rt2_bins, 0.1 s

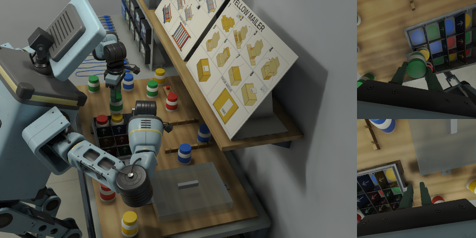R 335 -341 131, 0 0 -100, -35 -94 0, 18. L 405 -23 180, 0 0 -100, -77 -63 0, 46. Base. Camera -316 -1271 1208, 51 59 -62, 79 -60 8

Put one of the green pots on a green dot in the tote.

0 128 128 128 128 128 128 213 112 118 129 128 128 114 171 128 128 128
